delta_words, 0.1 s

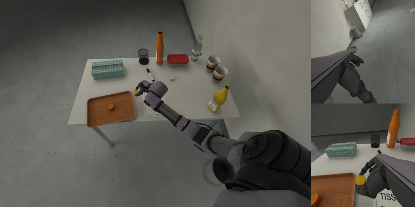R -115 704 521, -65 76 -4, 5 10 99, 15, tips 15 24 124, 22 65 125, 5 44 64, -12 43 57, -28 40 52. L -383 834 -357, -9 100 0, -67 -6 74, 96, tips 15 12 123, 26 -105 124, 5 -106 125, -16 -106 122, -40 -102 103. Base. Head -53 58. Camera 1524, 0 85 53, 100 0 0

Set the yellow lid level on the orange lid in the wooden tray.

R left 51 down 5 near 21 ccw 7 close 15t502509498i499491498m500501499r500500500l500500500 L right 0 tipaway 0 B500500500
